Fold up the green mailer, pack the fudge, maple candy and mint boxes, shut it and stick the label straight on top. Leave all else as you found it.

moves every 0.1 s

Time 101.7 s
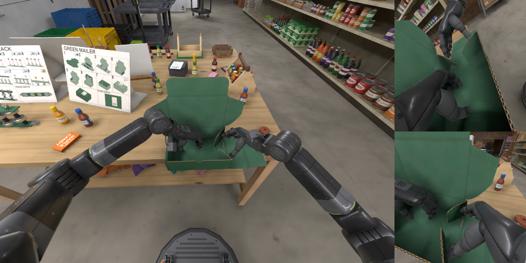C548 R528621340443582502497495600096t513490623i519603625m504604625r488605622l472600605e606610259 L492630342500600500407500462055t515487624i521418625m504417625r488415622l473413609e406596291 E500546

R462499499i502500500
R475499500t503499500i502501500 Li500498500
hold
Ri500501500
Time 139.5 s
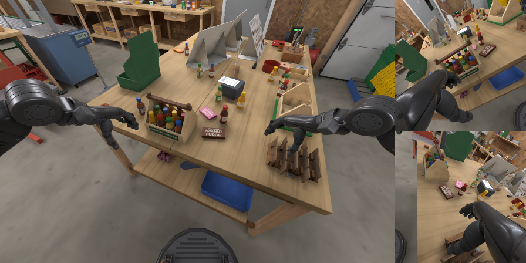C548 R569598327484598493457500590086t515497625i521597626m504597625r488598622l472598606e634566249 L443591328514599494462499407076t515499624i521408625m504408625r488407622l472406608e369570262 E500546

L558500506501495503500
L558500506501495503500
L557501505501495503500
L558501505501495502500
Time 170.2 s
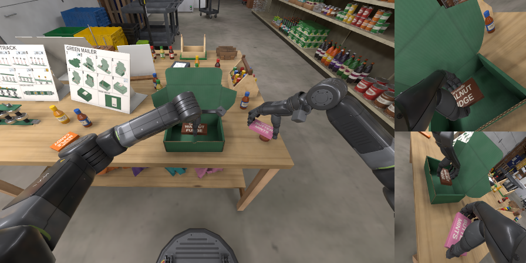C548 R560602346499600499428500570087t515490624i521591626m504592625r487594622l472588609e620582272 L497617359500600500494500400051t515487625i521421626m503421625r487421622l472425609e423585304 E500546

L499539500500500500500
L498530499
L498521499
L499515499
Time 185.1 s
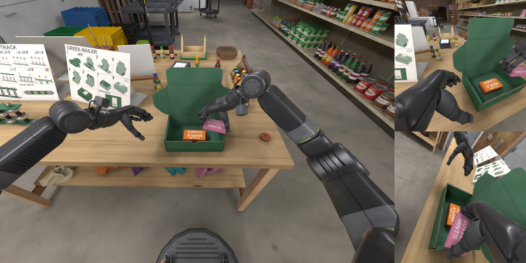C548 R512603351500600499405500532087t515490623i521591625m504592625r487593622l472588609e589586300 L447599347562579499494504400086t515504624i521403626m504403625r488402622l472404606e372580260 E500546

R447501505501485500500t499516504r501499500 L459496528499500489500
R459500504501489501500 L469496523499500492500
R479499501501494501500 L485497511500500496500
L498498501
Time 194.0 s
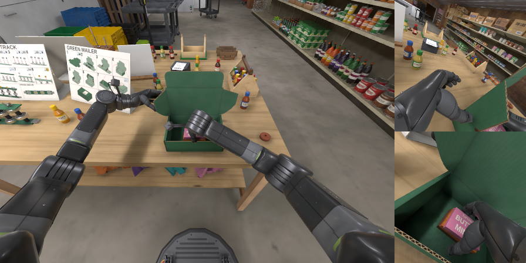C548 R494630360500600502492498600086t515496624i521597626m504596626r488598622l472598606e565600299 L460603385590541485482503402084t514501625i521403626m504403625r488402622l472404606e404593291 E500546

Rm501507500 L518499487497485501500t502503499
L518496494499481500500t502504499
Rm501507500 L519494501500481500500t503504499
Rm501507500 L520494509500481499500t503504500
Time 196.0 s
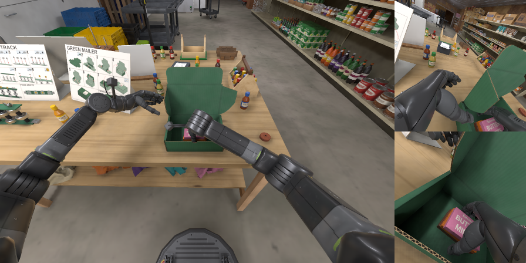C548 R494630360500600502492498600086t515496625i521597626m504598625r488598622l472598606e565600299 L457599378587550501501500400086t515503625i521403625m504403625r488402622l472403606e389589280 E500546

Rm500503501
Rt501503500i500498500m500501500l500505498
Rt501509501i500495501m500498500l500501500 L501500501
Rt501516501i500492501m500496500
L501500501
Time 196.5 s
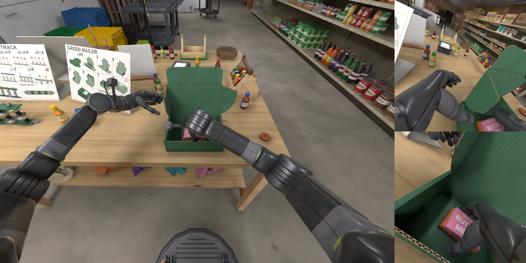C548 R494630360500600501492499600084t514497625i521593626m504599625r488598622l472599605e565600299 L456599378587550501501500400086t515503625i521403625m504403625r488402622l472403606e389589281 E500546

Rt501512501i500497500
Rt501508501i500499500m500496501
Rt501505501i500501500m500497501
R502507498t501503501i500502500m500498501 L497498492500501502500
R502500498t501502501 L488495476500502506500e478488483
R502491498t501501500i500502499 L481493462500502509500
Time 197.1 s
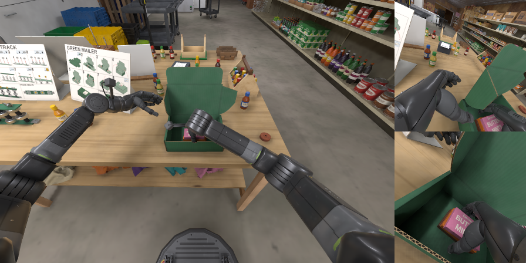C548 R494630360500600501492499600082t515499625i521594626m504598625r488598622l472599605e565600298 L454598374585553500500500400086t515503625i521403625m504403625r488402622l472403606e386588277 E500546

R501481498t500503500 L481492456500503511500
R501470498t500506500i500498500m500498500 L489494453501503513500
R501464499t500496499i500502500m500501500 L500499452502503516500
R501461500 L510504451502503518500
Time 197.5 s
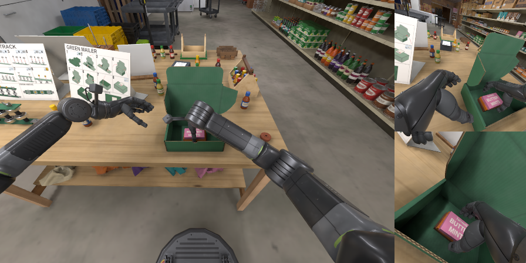C548 R495620359500600500492500600078t515502625i521594626m504596626r488598622l472599605e565596301 L449597356574567499497501400086t515503625i521403625m504403625r488402622l472403606e374579265 E500546

R501460500i500503500 L515506452503503519500
R501471499e497484509 L512505466502502514500
R500485499 L506502483
hold
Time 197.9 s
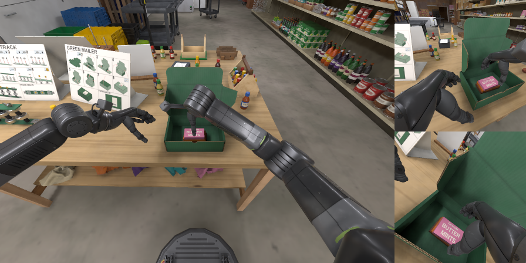C548 R495609360500600500492500600086t515496624i521597626m504597626r488598622l472599605e564591305 L453600343560580500495504400086t515503625i521403625m504403625r488402622l472403606e371575260 E500546

hold
hold
hold
R502497498 L503498495501500501500
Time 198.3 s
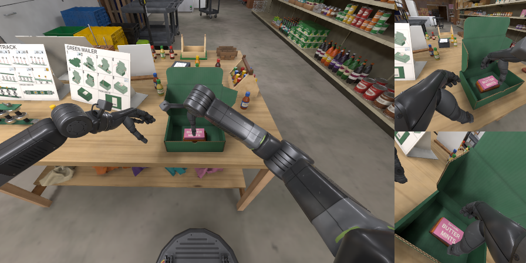C548 R495609359500600500492500600086t515496624i521597626m504597626r488598622l472599605e564591304 L452600343560580499494503400086t515503625i521403625m504403625r488402622l472403606e371575260 E500546

R503495495500500501500 L507498493501500503500
R510490480501500504500e521497498 L518500494504501506500
R519487464502500508500e536502492 L531502497507502509500
R533486460502500513500e549510482 L539503498509503511500
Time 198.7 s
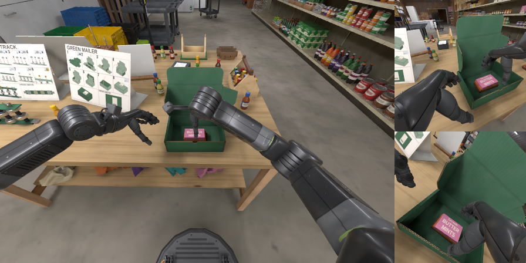C548 R498606353495600502492498600086t515496624i521597626m504597626r488598622l472599605e571591303 L458601341555584502493508401086t515503625i521403625m504403625r488402622l472403606e373578263 E500546

R544488465500500517500 L541503498510503511500
R553490478499499520500 L539503499511503511500
R557493489498499521500e560517452 L538504498510502511500
R559495495498499522500e558513445 L538504499510502511500
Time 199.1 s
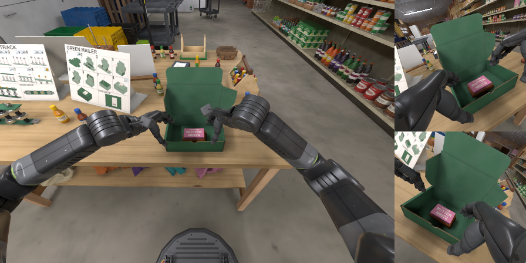C548 R515602343470595501492496600086t515496624i521597626m504597626r488598622l472599605e593597289 L472603342542590512487519403086t515503625i521403625m504403625r488402622l472403606e382586275 E500546

R560495498498499523500e555507442 L539504498510502511500
R557495505498499523500 L538505499510502511500
R552496515498499523500 L537507499510502511500
R541496531499500522500 L533513501509501512500
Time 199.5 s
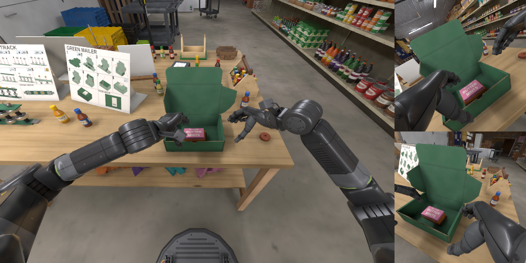C548 R536600346442582498491496600086t515496624i521597626m504597626r488598622l472599605e612599269 L487605342528593524480530407086t515503625i521403625m504403625r488402622l472403606e396592286 E500546

R529497543500500520500 L527519502508500512500
R520498551500499518500 L516527505506499512500
R517498553500499517500 L506531506504498510500e515509503
R516498553500500517500 L500528504502498507500
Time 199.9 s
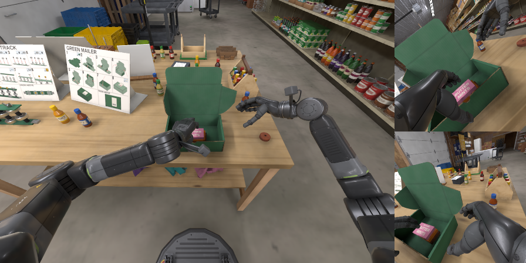C548 R546599364423564496491495599086t515496624i521597626m504597626r488598622l472599605e607600273 L494615344512594532476534409086t515503625i521403625m504403625r488402622l472403606e406597290 E500546

R514499553501500516500 L499519502501498504500
R508501553502500514500 L499514500
R500502553503500512500 L500513499
R491504550504500509500 L499512499
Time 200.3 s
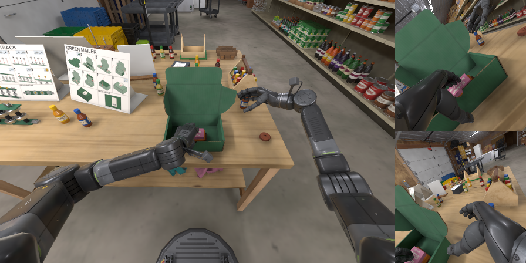C548 R549598386411546497492491599086t515496624i521597626m504597626r488598622l472599605e594598288 L494622345508594533477534409086t515503625i521403625m504403625r488402622l472403606e408600288 E500546

R485505546505500507500 L499511499
R486503531504500504500 L498509499
R491501514
Lm500503501
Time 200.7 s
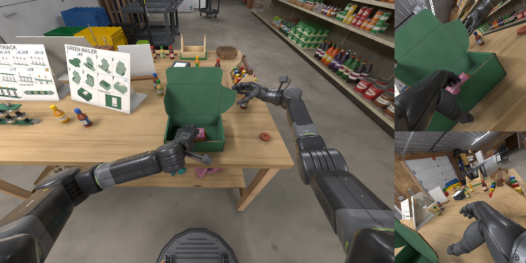C548 R545600399408539499492486599086t515496624i521597626m504597626r488598622l472599605e583590300 L494624345509593535477536410088t515503625i521401625m504400624r488402622l472403606e408601287 E500546

R499500500 Li500502500m500503502
Lm500504502
hold
Lm500504502
Li500502501
R498500500 Lm500505502
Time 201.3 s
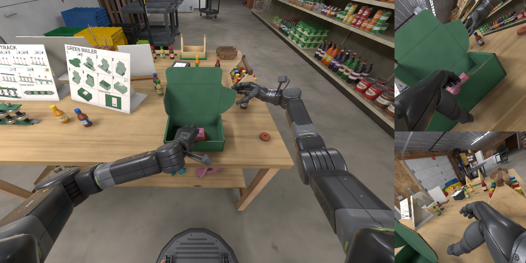C548 R545600399408540499493486599086t515496624i521597626m504597626r488598622l472599605e583590300 L494624345509593536477537410087t515503625i521402625m504401625r488402622l472403606e408601287 E500546

R498500501
hold
Li500502500m500506501
hold
hold
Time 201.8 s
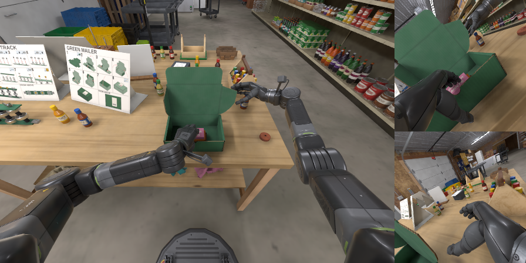C548 R545600400408540499493486599086t515496624i521597626m504597626r488598622l472599605e582590300 L494624345509593536477537410086t515503625i521403625m504402625r488402622l472403606e408601287 E500546

R489499499500499500500
R478499498500498500500
R471500498500497500500 Li500501500
R473501497500497500500 Lm500506502
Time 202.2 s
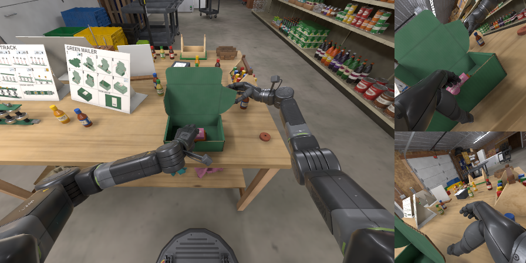C548 R537600399408540496490486598086t515496624i521597626m504597626r488598622l472599605e580592300 L494624345509593536477537410086t515503625i521403625m504402625r488402622l472403606e408601287 E500546

R482502486498494499500 L499507499
R491503473495491499500 Lm500507502
R493505467493491499500
R489507468491494499500
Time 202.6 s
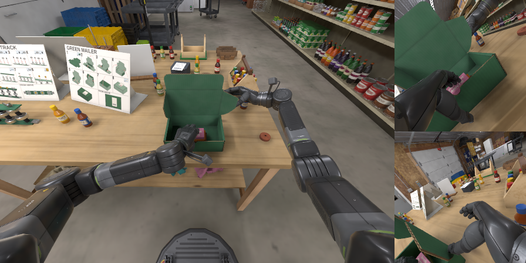C548 R532602389410541484480493598082t514500625i521597626m504597626r488598622l472599605e581596297 L494623345509593536477537410086t515503625i521403625m504402626r488402622l472403606e408601287 E500546

R484506473492503499500 Lm500507501
R480503479494512499500t501494500e516525470 Li500500501
R479498487497518500500t502493499 Lm500507501
R479494495499521500500t502493499
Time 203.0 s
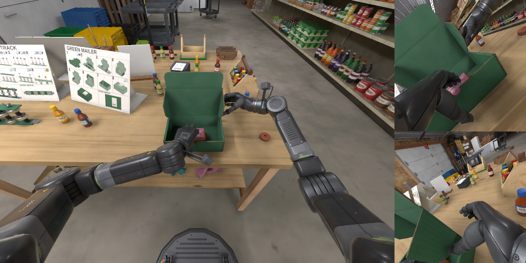C548 R526603383409541496496500600086t513496624i521597626m504597626r488598622l472599605e587604287 L494624345509593536477537410086t515503625i521403626m504402625r488402622l472403606e407601287 E500546

R479493506500522500500t503496499
R477494514501521501500 Li500500499
R478496523501517501500t504499500
R482499528500512501500t504501501
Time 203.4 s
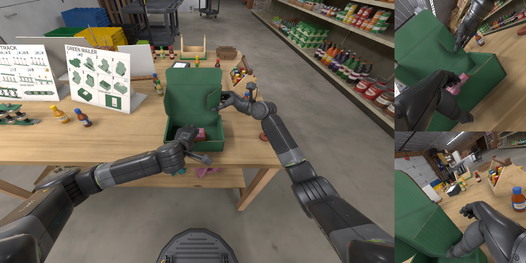C548 R518602389411541519521500598091t514491623i521597626m504597626r488598622l472599605e583608286 L494624346509593536477537410086t515503625i521403625m504402625r488402622l472403606e408601288 E500546

R489500521500507500500t504503501
R496500508t503505501 Lm500508500
R507499489501497499500t502506501
R516498475500492499500t501506501 Lm500509501
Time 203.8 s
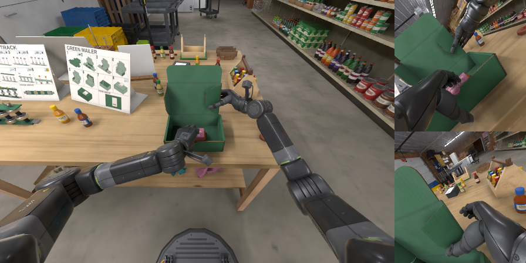C548 R518602390411541520521500598089t517494624i521597626m504597626r488598622l472599605e581608287 L495624345509593536477537410086t515503625i521403625m504401625r488402622l472403606e408601287 E500546

R525496472500489497500t500505501
R531493476499487495500t499505501
R534491482499486493500
R533490486499487493500t498500500 Lm500510501
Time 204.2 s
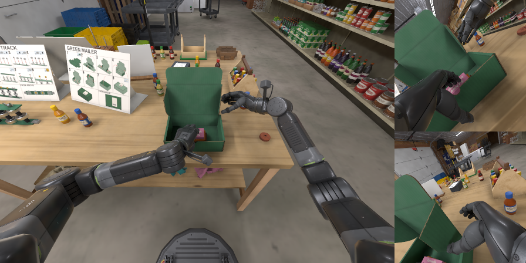C548 R530600380412548504505500600084t517499625i521597626m504597626r488598622l472599605e592604283 L494624346509593536477537410086t515503625i521403625m504402625r488402622l472403606e408601287 E500546

R522493492500491496500t498498500 Li500500501
hold
hold
R499499500 Li500501500
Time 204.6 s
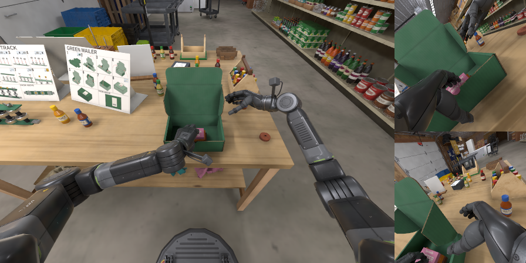C548 R534599379413549499499500600086t515496625i521597626m504597626r488598622l472599605e596602283 L494624346509593536477537410087t515503625i521402626m504402625r488402622l472403606e408601287 E500546

Lm501510502
hold
R500495502t500493499i500505500m500507500r500507500l500505498 L499501499t500507499i500497500m501503502r500493500l500494497
R501485506t500491498i500506499m500509499l500506497 L499491499496501500500t500509498i500494499m500499502l500493496
R502477509i500507498r500507500 L499476497496502497500i500492498m500498501r500493500l500493496e495487508
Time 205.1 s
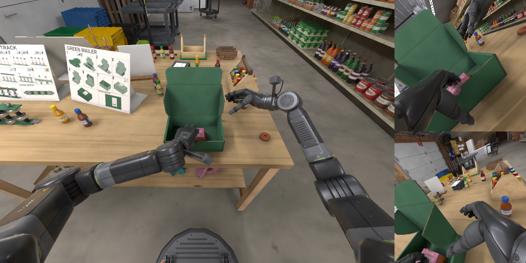C548 R534597380413549499499500600096t515490624i521603625m504603626r488603622l472602604e596601284 L494623345509594534476535410094t515509624i521399625m504402627r488397622l472399604e408600288 E500546

R502473510i500503499m500503500 L497458494496503492500m500495500e489482507
R501473509r500502500 L487453491493502488500m500493499e478479501
R501473508500501499500 L471460490487500485500m500494498
R501474508 L456472491482498484500l499498499
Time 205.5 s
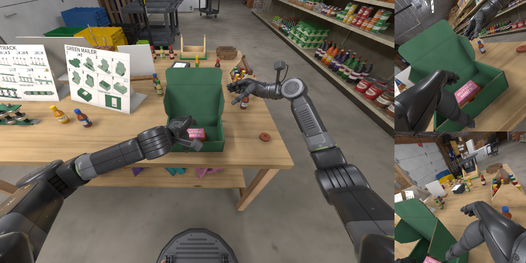C548 R535587384413550499499500600096t515487623i521605624m504606626r488607622l472604602e595595289 L490608342523594525479530407096t515512623i521394624m504395626r488393622l473397603e400593288 E500546

R501473509 L446481493479497483500
R500474511 L443490499480498482500
R500475512 L442496507484499479500
R498476514 L443501514487499477500
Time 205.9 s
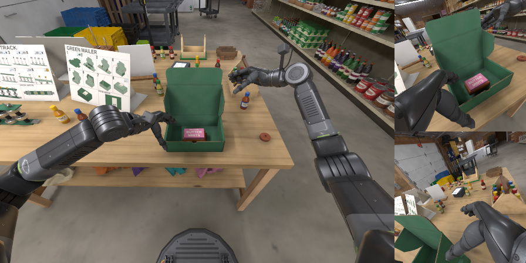C548 R536577388413550500500500600096t515487623i521606624m504606626r488607622l472604602e593588295 L470602341546589502486509401096t515512623i521394624m504394625r488393622l472396602e381585273 E500546

R496477515 L445503518489500475500
R494480517 L457505526491500473500
R493482519 L476507536493500472500
R492483520 L495511544494500471500
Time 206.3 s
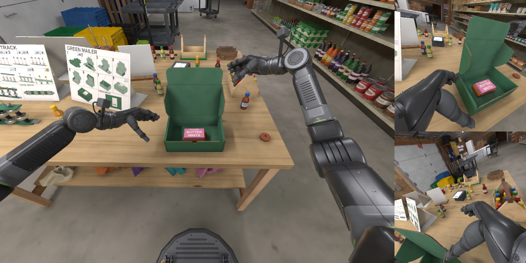C548 R534569396413550500500500600096t515487623i521606624m504606626r488607622l472604602e589581302 L453604351574567492488501401096t515512623i521394624m504394625r488393622l472395602e375584264 E500546

R490484519 L507513548495501471500
R488486515500500499500 L517514544496501473500
R483487511 L528514538497501476500
R481490506501500498500 L536513523499500484500
